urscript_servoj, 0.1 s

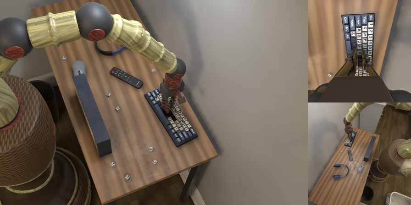R joints -7 44 31 68 0 37 -105, 694 85 57, 0 0 -100, 93 37 0, 15. Torso joints 283. Base. Camera 456 -691 1401, 11 51 -85, 99 -13 5
servoj([-0.1254, 0.7620, 0.5477, 1.1838, 0.0049, 0.6460, -1.8329])
rq_move(227)
set_torso([0.283])
set_base([0.000, 0.000, 0.0000])

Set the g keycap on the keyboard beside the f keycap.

servoj([-0.1253, 0.7693, 0.5498, 1.1800, 0.0049, 0.6390, -1.8324])
rq_move(228)
set_base([0.000, 0.000, 0.0001])
